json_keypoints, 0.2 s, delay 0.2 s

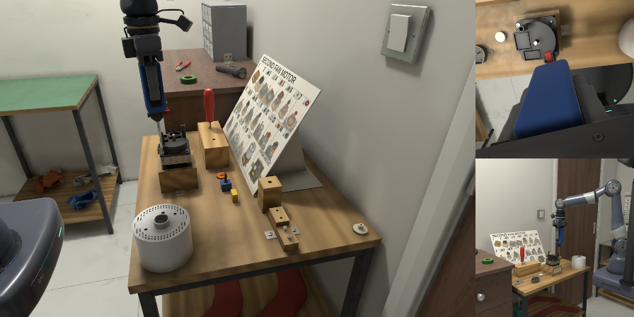R 402 221 265, 0 0 -100, 16 -99 0, 42. Base. Camera 435 -463 468, 20 85 -50, 97 -23 -1
{"arm": {"points": [402.1, 220.7, 384.5, 397.5, 251.2, 264.5, 407.3, 190.1, 264.6]}, "base": [0.0, 0.0, 0.000]}

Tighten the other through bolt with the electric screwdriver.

{"arm": {"points": [401.9, 220.4, 387.2, 398.4, 246.4, 267.3, 406.6, 195.1, 267.2]}, "base": [0.0, 0.2, 0.000]}
